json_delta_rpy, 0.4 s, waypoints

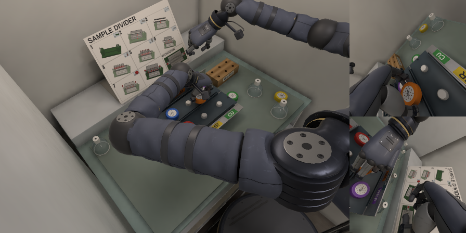R 680 35 233, 34 -4 -94, 4 100 -2, 17, tips 17 24 106, 17 69 108, 6 44 74, -10 40 66, -21 39 59. L 544 104 135, 14 3 -99, -19 98 0, 49, tips 15 -13 124, 24 -76 125, 7 -77 125, -10 -42 56, -22 -42 51. Base. Camera 18 456 836, 55 -24 -80, -48 -88 -6

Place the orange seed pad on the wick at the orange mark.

{"right": {"position": {"x": -0.1, "y": 0.0, "z": 0.2}, "rotation": {"roll": 0.0, "pitch": -0.1, "yaw": 0.1}, "thumb": {"thumb_x": -0.1, "thumb_y": 0.1, "thumb_z": -0.1}, "index": {"index_x": -0.2, "index_y": 0.0, "index_z": 0.0}, "middle": {"middle_x": 0.4, "middle_y": 0.1, "middle_z": -0.2}, "ring": {"ring_x": -0.1, "ring_y": 0.7, "ring_z": -0.8}, "little": {"little_x": 0.7, "little_y": 0.2, "little_z": -0.3}}, "left": {"position": {"x": 29.8, "y": 36.9, "z": -18.7}, "rotation": {"roll": 0.0, "pitch": 0.2, "yaw": -7.8}, "grip": 0.36, "thumb": {"thumb_x": 1.2, "thumb_y": -11.7, "thumb_z": -1.8}, "index": {"index_x": -0.6, "index_y": 5.9, "index_z": -0.7}, "middle": {"middle_x": -0.2, "middle_y": 5.8, "middle_z": -1.8}, "ring": {"ring_x": -0.2, "ring_y": -0.2, "ring_z": -0.1}, "little": {"little_x": 0.7, "little_y": 0.8, "little_z": 0.6}}}
